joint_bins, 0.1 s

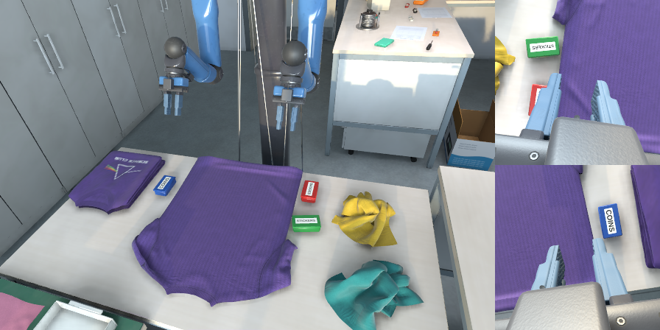R joints 0 -1 137 0 -106 0, 471 -215 1141, 50 1 -87, 0 -100 -1, 32. L joints 0 4 132 0 -107 0, 500 215 1150, 49 0 -87, 0 -100 0, 34. Torso joints 832. Base. Camera 1356 425 1713, -72 -30 -63, -32 94 -8

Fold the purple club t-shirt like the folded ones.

127 128 128 128 128 128 88 128 128 128 128 128 128 93 128 127 134 124
